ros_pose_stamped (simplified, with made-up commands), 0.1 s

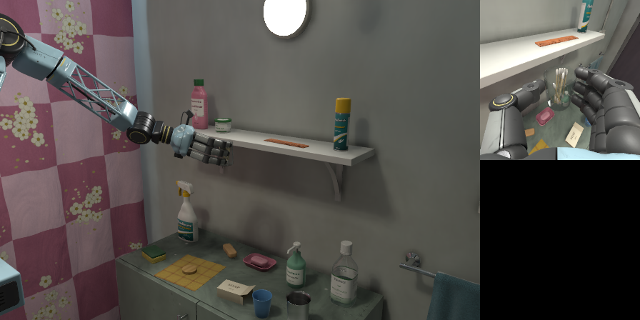R 865 -80 497, 68 -67 -29, -70 -71 0, 51, tips 0 -39 176, 30 34 178, 0 36 178, -30 34 178. Camera -119 -974 805, 75 62 -25, 64 -77 -1
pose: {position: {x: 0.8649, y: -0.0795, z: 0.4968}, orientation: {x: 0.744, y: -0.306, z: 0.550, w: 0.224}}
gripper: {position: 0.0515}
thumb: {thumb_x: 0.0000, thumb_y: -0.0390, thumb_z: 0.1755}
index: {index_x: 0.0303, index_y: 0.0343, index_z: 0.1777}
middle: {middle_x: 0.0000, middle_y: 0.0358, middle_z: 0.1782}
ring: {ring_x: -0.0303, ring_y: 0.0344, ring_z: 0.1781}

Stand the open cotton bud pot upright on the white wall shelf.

pose: {position: {x: 0.8684, y: -0.0775, z: 0.5520}, orientation: {x: 0.753, y: -0.284, z: 0.557, w: 0.207}}
gripper: {position: 0.0367}
thumb: {thumb_x: 0.0000, thumb_y: -0.0310, thumb_z: 0.1742}
index: {index_x: 0.0303, index_y: 0.0304, index_z: 0.1769}
middle: {middle_x: 0.0000, middle_y: 0.0311, middle_z: 0.1771}
ring: {ring_x: -0.0303, ring_y: 0.0294, ring_z: 0.1771}
